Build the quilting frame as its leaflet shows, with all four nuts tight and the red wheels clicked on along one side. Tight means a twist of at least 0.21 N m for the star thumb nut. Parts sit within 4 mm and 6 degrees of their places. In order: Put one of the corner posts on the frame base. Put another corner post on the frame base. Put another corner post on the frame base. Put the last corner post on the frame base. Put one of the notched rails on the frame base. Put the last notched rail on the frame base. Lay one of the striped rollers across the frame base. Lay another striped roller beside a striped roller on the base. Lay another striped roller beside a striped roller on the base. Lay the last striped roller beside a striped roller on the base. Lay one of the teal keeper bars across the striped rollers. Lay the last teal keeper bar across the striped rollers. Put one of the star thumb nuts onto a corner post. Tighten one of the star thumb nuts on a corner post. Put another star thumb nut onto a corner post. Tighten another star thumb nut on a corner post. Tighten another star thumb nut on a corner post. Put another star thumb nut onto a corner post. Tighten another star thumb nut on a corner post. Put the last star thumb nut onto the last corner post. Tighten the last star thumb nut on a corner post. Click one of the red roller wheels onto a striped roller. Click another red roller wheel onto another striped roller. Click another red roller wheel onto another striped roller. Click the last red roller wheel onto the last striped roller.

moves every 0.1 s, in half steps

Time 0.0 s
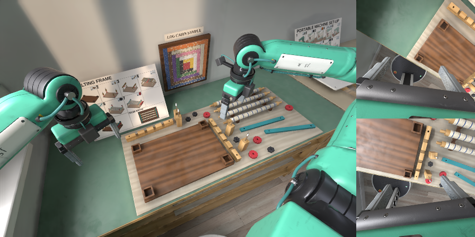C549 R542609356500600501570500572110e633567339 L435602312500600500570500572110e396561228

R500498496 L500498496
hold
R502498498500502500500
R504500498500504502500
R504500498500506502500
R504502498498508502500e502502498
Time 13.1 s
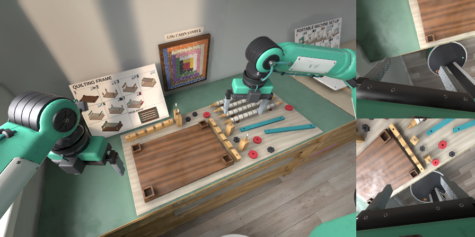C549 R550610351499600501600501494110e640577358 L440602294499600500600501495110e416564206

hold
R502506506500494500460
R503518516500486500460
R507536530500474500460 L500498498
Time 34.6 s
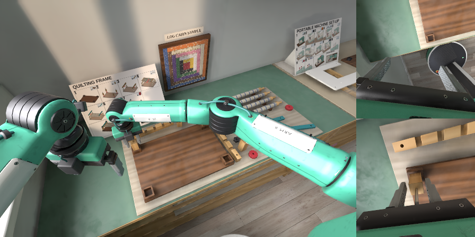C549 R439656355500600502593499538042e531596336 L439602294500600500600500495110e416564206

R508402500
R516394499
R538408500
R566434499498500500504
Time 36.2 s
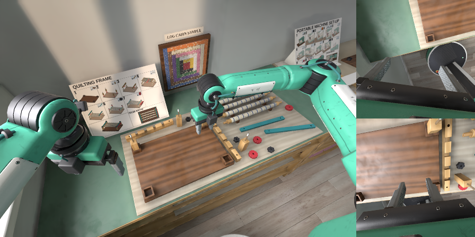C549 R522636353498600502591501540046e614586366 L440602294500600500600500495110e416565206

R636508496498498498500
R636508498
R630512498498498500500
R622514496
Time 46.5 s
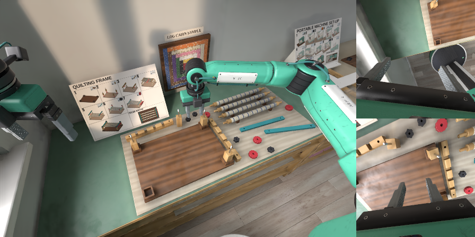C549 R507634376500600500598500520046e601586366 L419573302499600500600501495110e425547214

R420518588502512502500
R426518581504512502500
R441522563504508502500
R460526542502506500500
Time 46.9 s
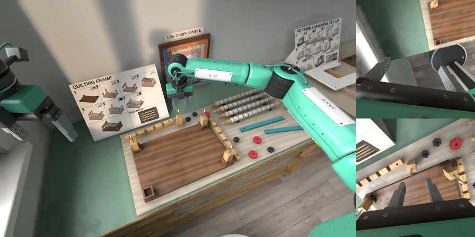C549 R493638391500600500599500513046e584588365 L419574302500600500600500495110e425547214

R481524523502504500500
R494518508
R500510502
hold
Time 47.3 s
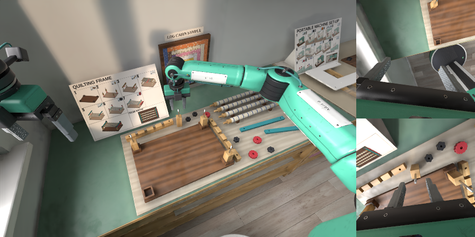C549 R491641394500600501599500512046e580590364 L419574302500600500600500495110e425547214

R502498498
hold
R502500498
R500508498
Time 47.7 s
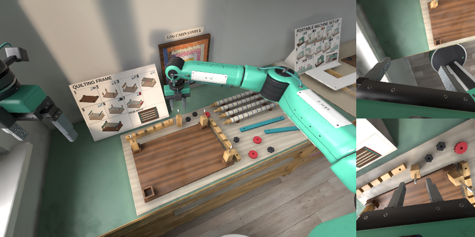C549 R491641393500600501599500512046e580590364 L419574302500600500600500495110e425547214

R500518498
R500534498
R502550498
R502560498
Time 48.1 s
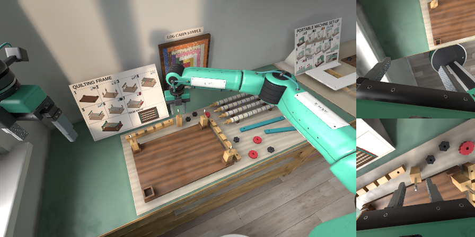C549 R491650393500600501599500512046e580593364 L419574302500600500600500495110e425547214

R502560498
R502554498
R502540498
R502524498
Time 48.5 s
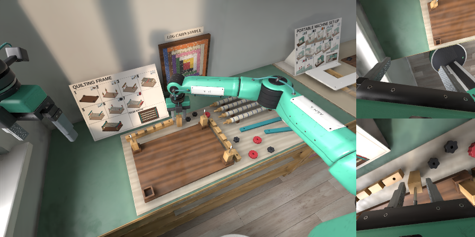C549 R491660394500600501599500512046e580599364 L419574302500600500600500495110e425547214

R500512498
hold
hold
R502498498502500502460
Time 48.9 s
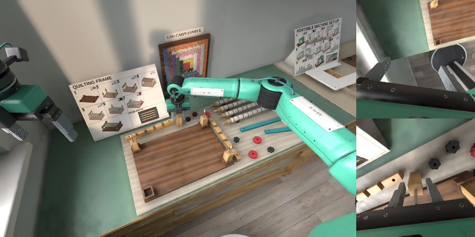C549 R491662394500600501599500512046e579600364 L419574302500600500600500495110e425547214

R502498498500500502460
R502498498500500500460
R502498498500500500473
hold
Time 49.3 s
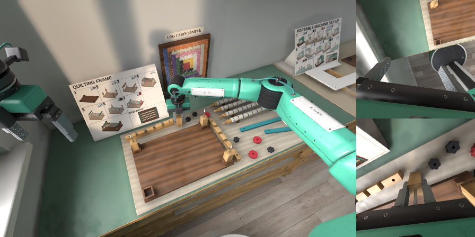C549 R491662394499600501599501512027e580600364 L419574302500600500600500495110e425547214

hold
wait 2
R500490498
R500480496
R500460494
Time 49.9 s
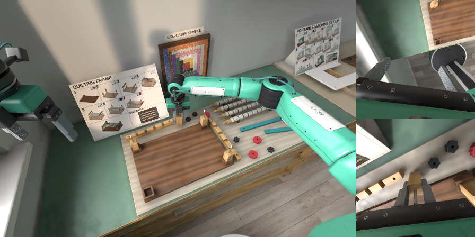C549 R491659393499600501599501512027e580599364 L419574302500600500600500495110e425547214

R498444490
R491436472500498500500
R483442447500496498500
R474456419500494498500
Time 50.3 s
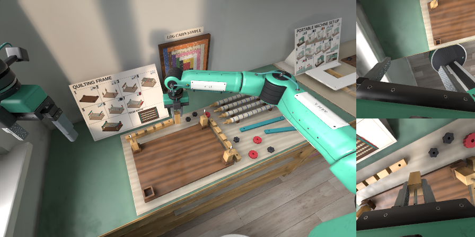C549 R489648386499600502599500514027e580594364 L419574302500600500600500495110e425547214

R467472396500492500500e474484497
R463484386500490500500
R460488382500490500500
R460492380498490500500
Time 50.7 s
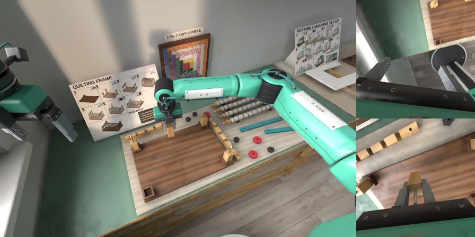C549 R480645362500600502598500520027e574591363 L419574302500600500600500495110e425547214

R460490380498490500500
R462490380498490500500
R462490380500490500500
R462490380500488500500
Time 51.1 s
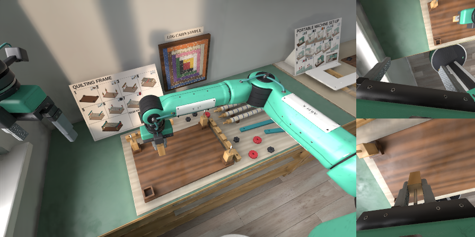C549 R472643337500600502596500528027e563591359 L419574302500600500600500495110e425547214

R462490380500488500500
R462490382500490500500
R461494386500492500500
R467506400498492500500
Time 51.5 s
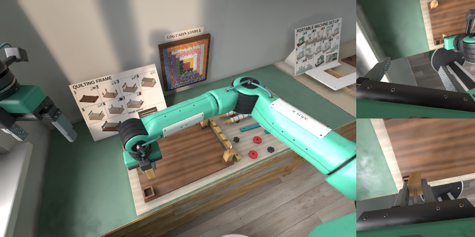C549 R463642313500600502594499534027e549590351 L419574302500600500600500495110e425547214

R476522419498492500500
R486536447 L504498500
R493542472500498502500
R498534490
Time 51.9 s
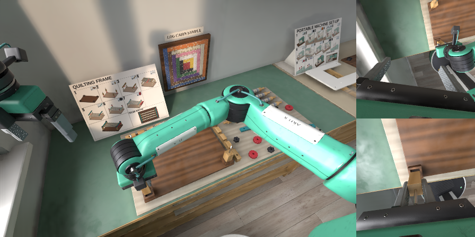C549 R459650303500600502593499537027e541594346 L419574302500600500600500495110e425547214

R502522498
hold
R502502500
hold
hold
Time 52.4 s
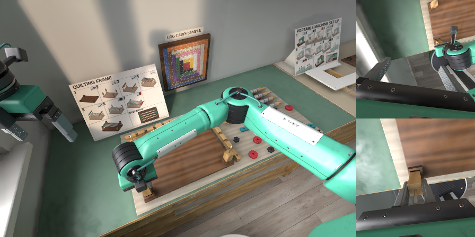C549 R459653303500600502593500537027e541596346 L419574302500600500600500495110e425547214

hold
hold
R504496500
hold
hold
R504498500
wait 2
R502498500
R502500500500498500500
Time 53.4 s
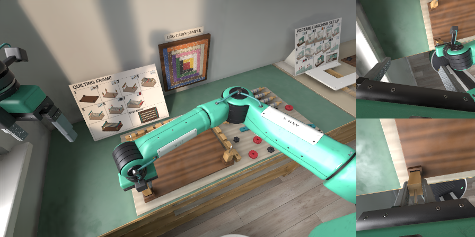C549 R460653303500600502593500537027e541596346 L419574302500600500600500495110e425547214

R502502500
R502502500
R502504500
R502506500
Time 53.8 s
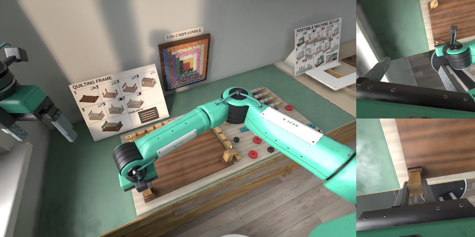C549 R460654304500600502592499538027e541596346 L419574302500600500600500495110e425547214

R504508500
R504508500
R502510500
R502510500
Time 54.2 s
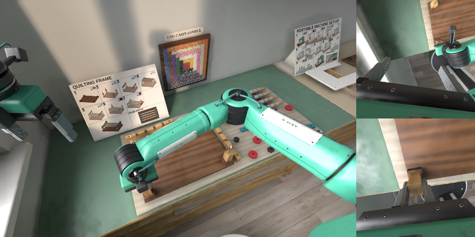C549 R460656304500600501592500538027e541597346 L419574302500600500600500495110e425547214

R502510498
R504510500
R504508500
R502508500
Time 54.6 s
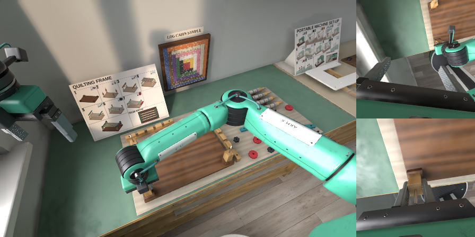C549 R460658304500600501592500538027e541599346 L419574302500600500600500495110e425547214

R502506498
hold
hold
R502500500500500500515
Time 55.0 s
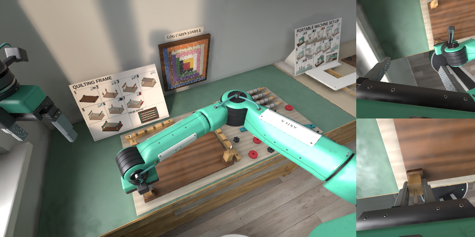C549 R460659304500600502592499538029e541599346 L419574302500600500600500495110e425547214

hold
hold
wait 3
R504490498
R504478500
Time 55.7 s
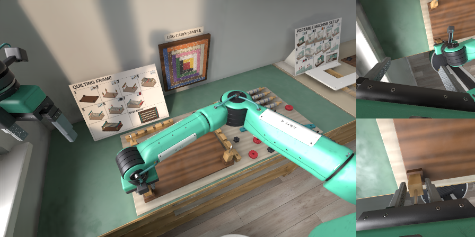C549 R460659304500600502592499538042e541599346 L419574302500600500600500495110e425547214

R502454500
R502430500
R502406500500502500500
R504396504500508500500
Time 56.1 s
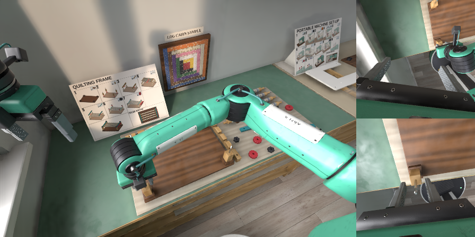C549 R460645304500600502593499538042e541592346 L419574302500600500600500495110e425547214

R503408514500524500500
R503434528500542500496
R504470544500566500500
R505496554500586502500
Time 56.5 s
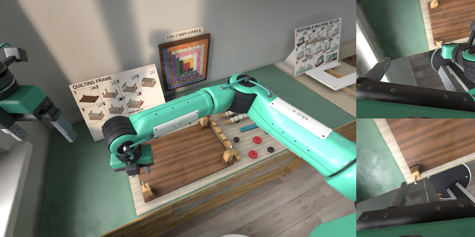C549 R460631309500600502600500509038e543584347 L419574302500600500600500495110e425547214

R507512560500596502500
R505516562500598500500
R505516562500598500500
R505516560500598502500
